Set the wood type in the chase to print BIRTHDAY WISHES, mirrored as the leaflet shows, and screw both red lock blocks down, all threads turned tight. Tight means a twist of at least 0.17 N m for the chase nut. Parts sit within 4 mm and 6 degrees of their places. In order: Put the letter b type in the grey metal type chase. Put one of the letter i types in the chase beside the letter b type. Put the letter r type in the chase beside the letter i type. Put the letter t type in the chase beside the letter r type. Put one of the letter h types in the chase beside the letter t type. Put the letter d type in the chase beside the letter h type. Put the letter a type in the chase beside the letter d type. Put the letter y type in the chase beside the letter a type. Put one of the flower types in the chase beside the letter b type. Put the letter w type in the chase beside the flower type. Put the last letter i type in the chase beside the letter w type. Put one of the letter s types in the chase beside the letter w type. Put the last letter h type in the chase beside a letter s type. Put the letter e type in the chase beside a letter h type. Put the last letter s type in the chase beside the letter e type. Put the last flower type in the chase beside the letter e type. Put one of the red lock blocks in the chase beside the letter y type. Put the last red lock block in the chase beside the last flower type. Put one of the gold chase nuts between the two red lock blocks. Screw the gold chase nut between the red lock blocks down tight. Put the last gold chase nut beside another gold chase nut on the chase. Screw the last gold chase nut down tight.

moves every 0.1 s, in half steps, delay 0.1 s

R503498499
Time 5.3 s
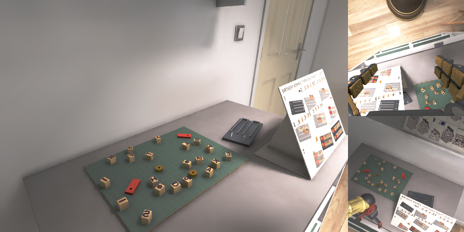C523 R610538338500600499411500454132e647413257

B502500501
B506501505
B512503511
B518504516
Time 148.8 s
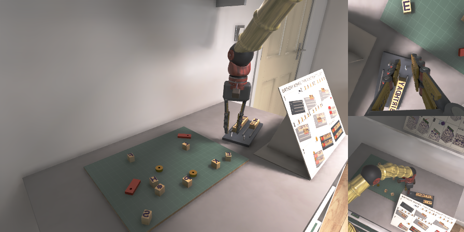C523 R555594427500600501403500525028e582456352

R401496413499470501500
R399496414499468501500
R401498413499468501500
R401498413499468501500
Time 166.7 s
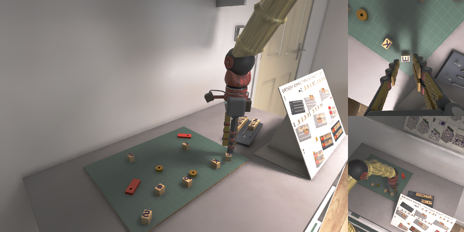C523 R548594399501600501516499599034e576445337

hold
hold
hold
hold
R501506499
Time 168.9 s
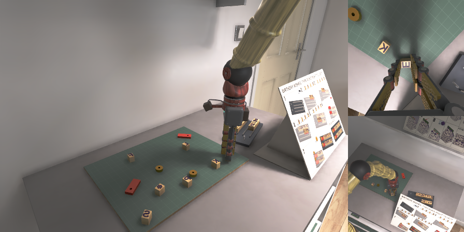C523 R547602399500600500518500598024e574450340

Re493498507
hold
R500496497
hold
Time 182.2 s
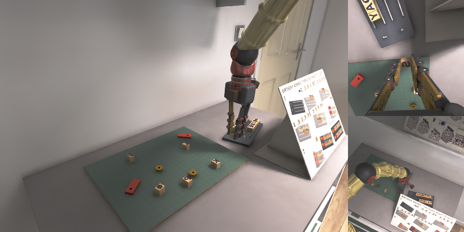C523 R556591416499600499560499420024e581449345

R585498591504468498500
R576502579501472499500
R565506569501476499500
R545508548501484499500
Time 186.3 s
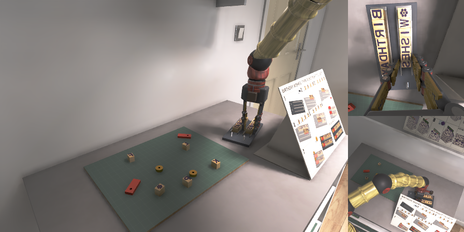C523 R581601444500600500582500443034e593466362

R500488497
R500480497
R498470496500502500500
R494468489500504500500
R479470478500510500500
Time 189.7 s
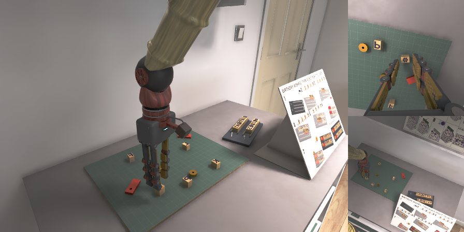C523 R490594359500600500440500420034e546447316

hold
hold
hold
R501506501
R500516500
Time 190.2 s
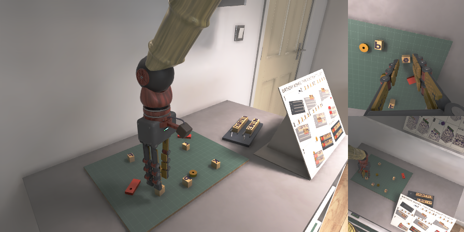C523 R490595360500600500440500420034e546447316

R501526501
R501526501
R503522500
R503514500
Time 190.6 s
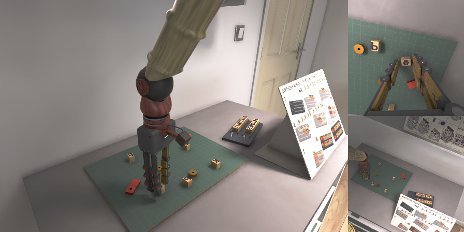C523 R490601360500600500440500420034e544450318

hold
hold
R503496500500502500487
hold
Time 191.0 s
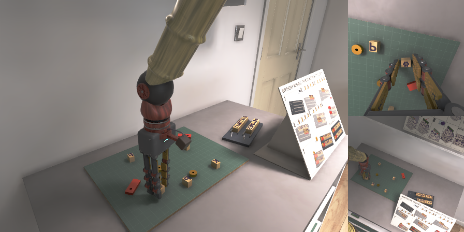C523 R490602360500600500440500420034e544452319

hold
hold
hold
hold
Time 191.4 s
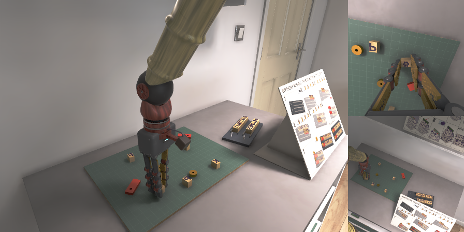C523 R490602360500600500440500420024e544452319

hold
R503498500500500500496
hold
Re489500506
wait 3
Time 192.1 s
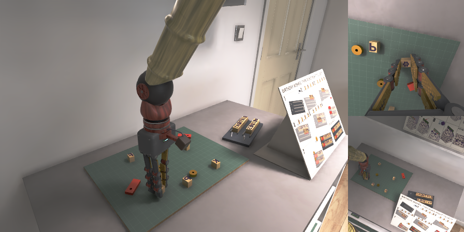C523 R490602360500600500440500420024e543451319

hold
R503488500
R503478500
R504464501
R509456505500502500500
R522454520501510501500
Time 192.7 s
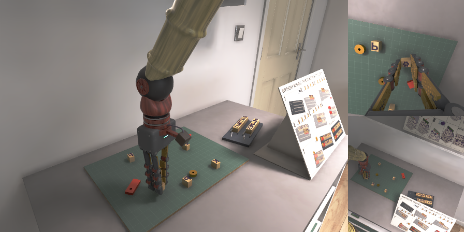C523 R491599360500600500440500420024e545449318

R541462535500520500500
R563476556500530500500
R582488574500540500500
R592494583500546500500
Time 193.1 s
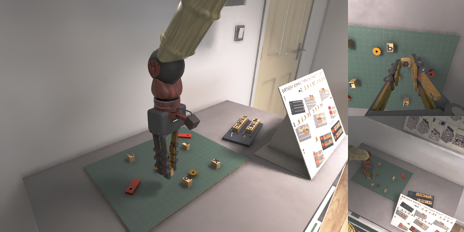C523 R498591367500600500429500429024e552444320

R596496587500548500500
R599496587501548499500
R598496586501548499500
R596496587501548499500
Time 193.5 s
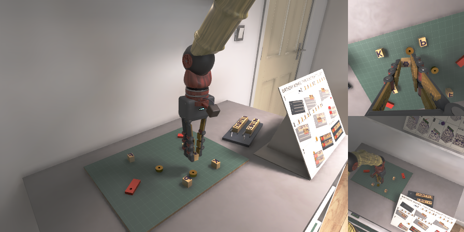C523 R519591386499600499409499458024e562444329

R596498587501548499500
R596498587501548499500
R598498586503548497500
R598496586503550497500
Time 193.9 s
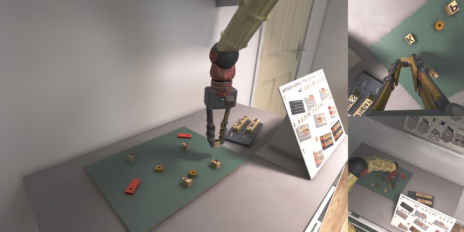C523 R539591405499600499400499493024e573447339

R596496584501548499500
R595496586501548499500
R595500583501548499500
R585504576501544499500
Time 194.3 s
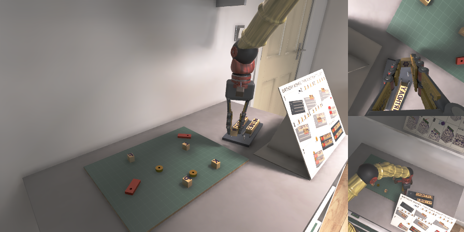C523 R560591424499600499405500530024e584452349

R571508564501536499500
R550508544503526497500
R531504526504516498500
R514500508
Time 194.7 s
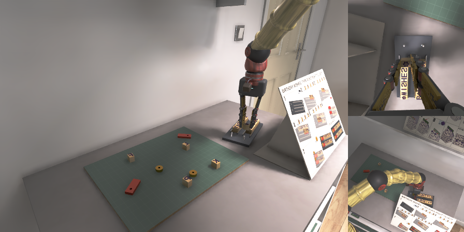C523 R576593439500600499416500555024e591459357

hold
R500496497500500500500
R499496499
hold
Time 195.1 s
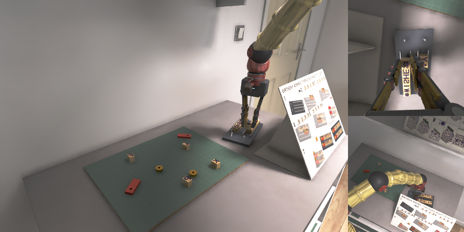C523 R578593440500600500418500557024e592459358

hold
hold
R498496493
hold
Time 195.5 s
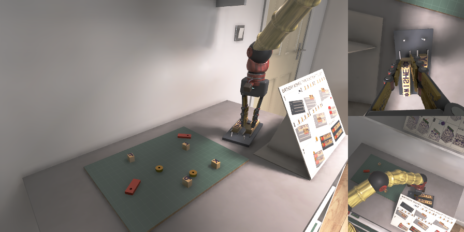C523 R578593440500600500418500557024e592459358

R497496494
hold
hold
hold
R501506499
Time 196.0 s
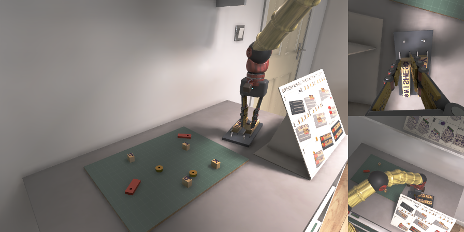C523 R577593440500600500418500557024e592459358

R503514497
R501518496500502500500
R500514497
R501508496
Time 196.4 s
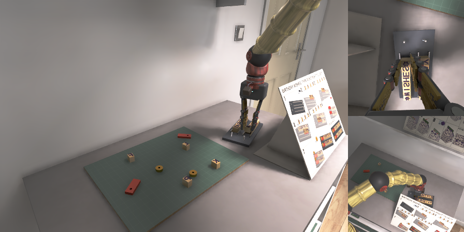C523 R577597440500600500419500558024e592461359

R501502496
R503502497
R503506497
R503508497
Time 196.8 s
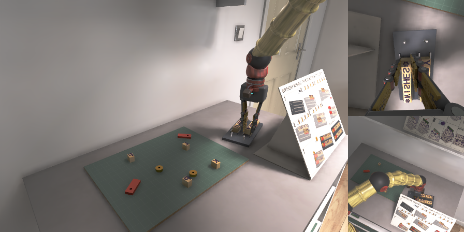C523 R578599439500600500418500558024e592462359

R501506499
R503500500
R503498500
hold
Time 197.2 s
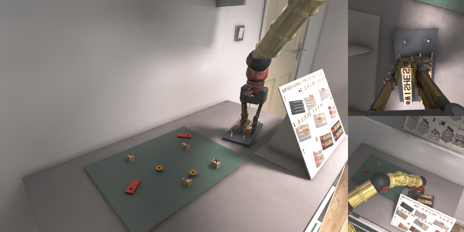C523 R578601440500600500418500558024e592463360

hold
hold
R500496497500500500510
hold
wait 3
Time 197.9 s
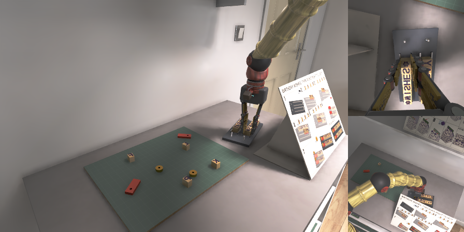C523 R578601440500600500418500558024e592464360

hold
hold
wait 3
R500488497
R500480497
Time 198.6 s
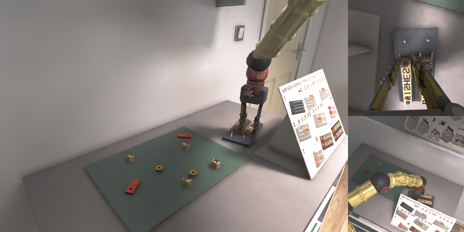C523 R578601440500600500418500558034e592464360

R499472499501498499500
R494470497500492500500
R477472498500478500500
R460480496500464500500
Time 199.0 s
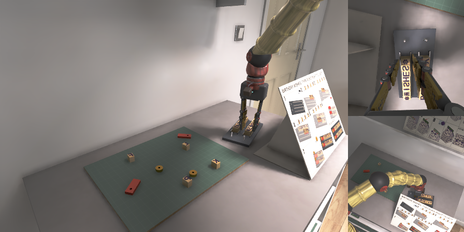C523 R577596440500600500417500556034e592461359

R439488495500446500500
R423494494500430500500
R414496496500420500500
R412496497500418500500
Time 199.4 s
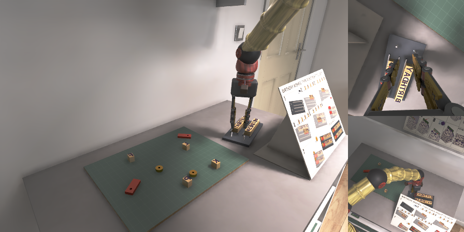C523 R567594440500600500404500527034e585461358

R411494496500418500500
R412496494500418500500
R412496494501418501500
R412496495501418501500
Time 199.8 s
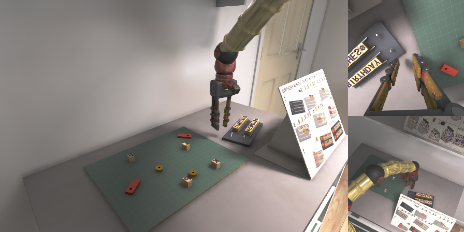C523 R548594439501600500406500466034e575465357

R411494496500418500500
R414496496500418500500
R422500496499426501500
R433498495500438503500
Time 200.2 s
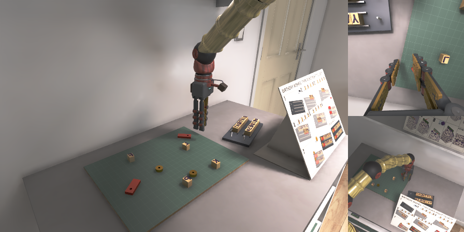C523 R529594439501600500443500418034e565470357

R452498496501456501500
R470496497501472501500
R487496496
R498498496500496500500
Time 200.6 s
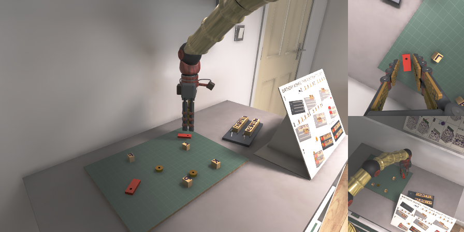C523 R516594439500600500481500402034e560474357

hold
hold
R500506497
R497516497
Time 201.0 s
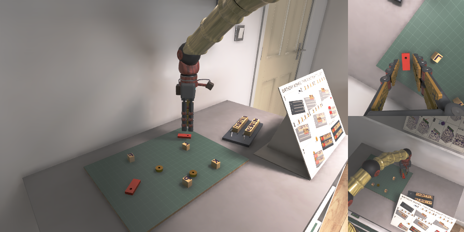C523 R515594439500600500485500401034e559475357

R497526497
R500526497
R503526497
R503522497
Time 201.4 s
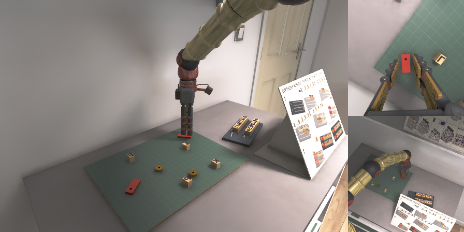C523 R514600439500600500485500401034e559478358

R500514497
R500506497
hold
R501498496
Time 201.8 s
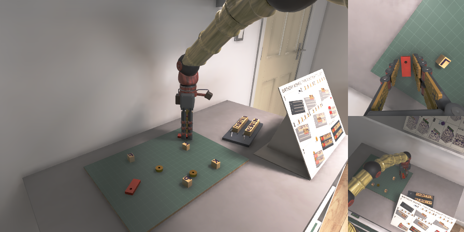C523 R514604439500600500485500401034e558481359

R500496497501500501485
hold
R501496499500500500500
hold
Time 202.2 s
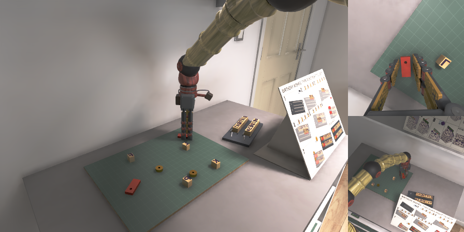C523 R514604439500600500485500401034e558481359

hold
hold
hold
hold
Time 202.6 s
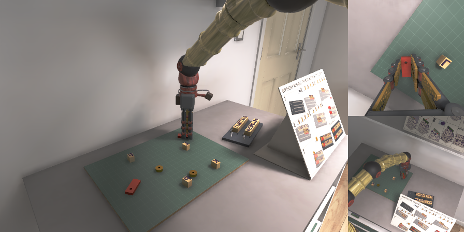C523 R514605439500600500485500401024e558481359

R501494496500500500493
R501494496500500500504
R500496497
hold
hold
